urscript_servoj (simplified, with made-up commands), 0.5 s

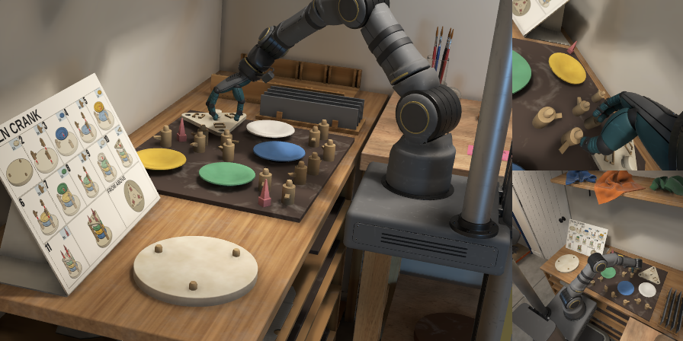R joints 26 39 -9 85 53 42 -83, 550 -213 961, 0 0 -100, 97 25 0, 38, tips 13 14 104, 18 65 105, 3 65 105. Torso joints 589. Base. Camera -5 1542 1589, 24 -89 -39, -96 -28 6
servoj([0.4554, 0.6767, -0.1629, 1.4900, 0.9219, 0.7257, -1.4503])
rq_move(134)
set_thumb([0.013, 0.014, 0.104])
set_index([0.018, 0.065, 0.105])
set_middle([0.003, 0.065, 0.105])
set_torso([0.589])
set_base([0.000, 0.000, 0.0000])

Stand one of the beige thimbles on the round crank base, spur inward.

servoj([0.4850, 0.7210, -0.1318, 1.4911, 0.9453, 0.7033, -1.5325])
set_middle([0.003, 0.064, 0.104])
